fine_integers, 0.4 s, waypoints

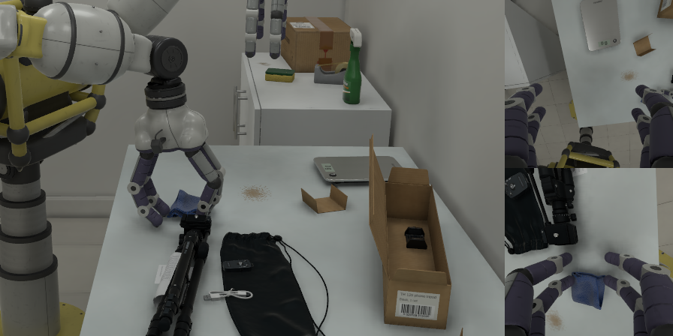R 650 -275 32, 13 3 -99, -96 -24 -13, 70, tips 29 -48 234, 29 47 234, -29 47 234, -29 -47 234. L 648 188 323, 0 0 -100, 30 -95 0, 202, tips 29 117 235, 29 -117 235, -29 -117 235, -29 117 235. Camera 1399 -1693 724, -36 87 -35, 92 39 3
65043,-27492,3182,-23948,18727,-1248,7001,2928,-4834,23380,2948,4728,23370,-2948,4719,23404,-2948,-4699,23413,64831,18788,32337,31023,4832,-5,20170,2947,11683,23455,2948,-11665,23461,-2948,-11669,23459,-2948,11683,23452

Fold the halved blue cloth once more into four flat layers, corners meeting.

64656,-27647,3317,-23704,18547,-1434,5916,2928,-4416,23404,2948,4247,23371,-2948,4314,23412,-2948,-4187,23406,64837,18785,32328,31031,4833,-1,20170,2947,11682,23455,2948,-11665,23461,-2948,-11669,23459,-2948,11683,23452
